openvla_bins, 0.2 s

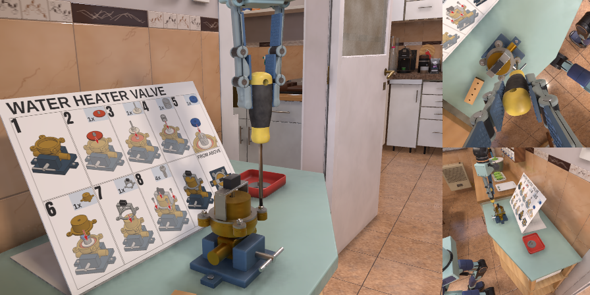R 54 -79 548, 3 97 22, 92 -11 38, 31. Base. Camera 1157, -3 -97 -23

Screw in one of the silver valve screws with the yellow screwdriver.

128 128 129 130 213 147 41 128 128 128
